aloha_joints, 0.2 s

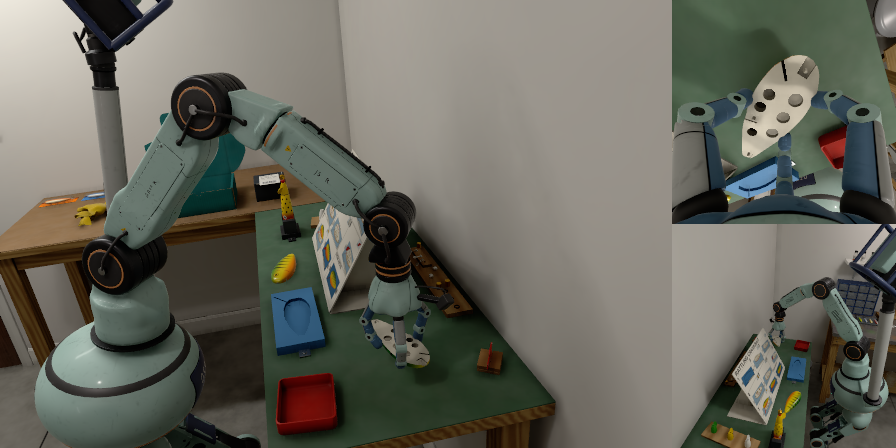R joints 29 27 95 6 50 129, 442 -248 65, 0 0 -100, -94 -33 0, 66, tips 0 -46 147, 35 20 146, -31 19 145. Torso joints 242. Base. Camera 238 -937 625, 15 91 -40, 97 -21 -10
[0.499, 0.472, 1.652, 0.100, 0.881, 2.249, 0.46, 0.000, -0.046, 0.147, 0.035, 0.020, 0.146, -0.031, 0.019, 0.145, 0.242, 0.000, 0.000, 0.000]

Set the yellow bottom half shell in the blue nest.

[0.458, 0.385, 1.774, 0.093, 0.842, 1.925, 0.35, 0.000, -0.029, 0.144, 0.026, 0.006, 0.143, -0.027, 0.010, 0.144, 0.242, 0.000, 0.000, 0.000]
